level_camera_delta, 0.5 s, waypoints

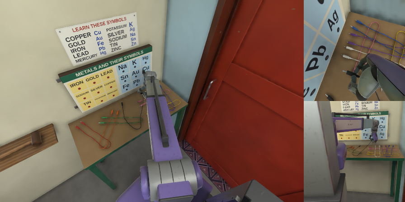R -95 765 760, -75 66 -4, 61 72 32, 0, tips 18 37 104, 19 58 104, 7 33 72, -8 29 65, -17 31 57. Base. Camera 855, 0 74 67, 100 0 0

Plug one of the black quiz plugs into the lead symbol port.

R497492544502494510500t501502499i501496497m500500500r500500499l501500502
